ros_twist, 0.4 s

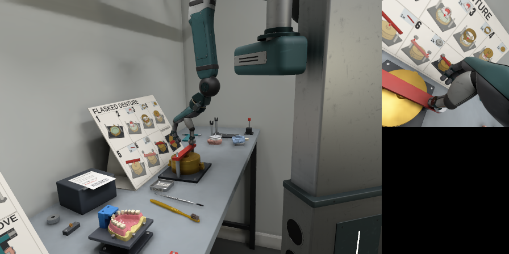R 344 318 102, -1 -1 -100, 69 72 -1, 48, tips 23 11 125, 24 73 125, 6 74 125. Base. Camera -580 498 364, 95 -22 -22, -23 -97 -4

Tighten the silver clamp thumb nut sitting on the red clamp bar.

twist: {linear: {x: 0.043, y: -0.027, z: -0.001}, angular: {x: 0.01, y: 0.00, z: -0.12}}
gripper: {position: 0.029}
thumb: {thumb_x: -0.002, thumb_y: 0.015, thumb_z: -0.003}
index: {index_x: 0.000, index_y: 0.000, index_z: 0.000}
middle: {middle_x: 0.000, middle_y: 0.000, middle_z: 0.000}
cmd_vel: {linear: {x: 0.000, y: 0.000}, angular: {z: -0.001}}
